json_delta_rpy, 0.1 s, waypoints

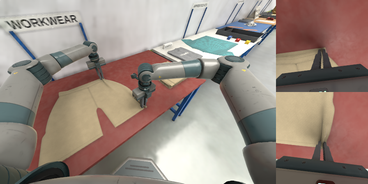R 488 3 15, 1 0 -100, 65 -76 0, 10. L 743 378 16, 1 0 -100, 65 -76 0, 8. Base. Head 5 47. Camera 134 7 522, 68 6 -73, 8 -100 0

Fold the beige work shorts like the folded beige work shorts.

{"right": {"position": {"x": -2.0, "y": 0.6, "z": -2.0}, "rotation": {"roll": 0.0, "pitch": 0.2, "yaw": 0.3}, "grip": 0.04}, "left": {"position": {"x": 0.5, "y": 0.8, "z": -4.1}, "rotation": {"roll": 0.2, "pitch": 0.2, "yaw": -0.4}}, "base": {"forward": 0.0, "left": -0.5, "turn_left": -0.1}, "head": {"pan": -0.6, "tilt": -0.1}}
